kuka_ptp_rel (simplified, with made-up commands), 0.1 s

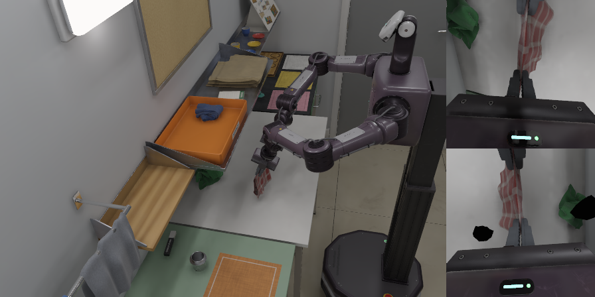R joints 86 15 -104 84 -51 -16 66, 567 55 172, 36 28 -89, 93 -7 36, 3. L joints 83 43 -97 94 -60 -18 43, 574 162 170, 35 -10 -93, -93 6 -35, 4. Torso joints 830. Base. Camera 258 1483 1324, 27 -76 -59, -96 -28 -8

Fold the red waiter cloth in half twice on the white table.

R: PTP_REL {A1 0.09, A2 0.07, A3 -0.16, A4 -0.45, A5 0.57, A6 0.67, A7 -1.50}
R: GRIP(0.0)
L: PTP_REL {A1 -0.07, A2 -0.28, A3 0.08, A4 -0.03, A5 -0.32, A6 -0.75, A7 1.24}
L: GRIP(0.3)
